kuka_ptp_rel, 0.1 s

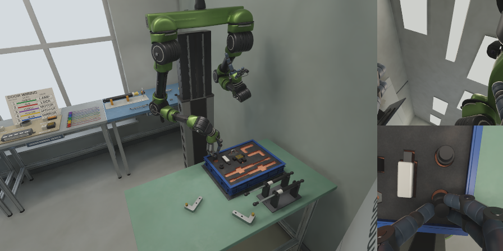R joints -31 -26 118 37 -75 97, 282 -33 126, 17 4 -98, 27 -96 0, 12, tips 0 -15 145, 12 13 147, -12 15 147. L joints -3 -49 141 158 -105 2, 181 127 638, 37 -37 85, -93 -9 37, 126, tips 0 75 145, 12 -74 147, -12 -74 147. Torso joints 782. Base. Camera 1182 -465 930, -82 25 -51, 33 94 -7

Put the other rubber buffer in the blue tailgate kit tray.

R: PTP_REL {A1 -0.02, A2 0.07, A3 -0.05, A4 -0.01, A5 -0.01, A6 0.03}
R: GRIP(0.0)
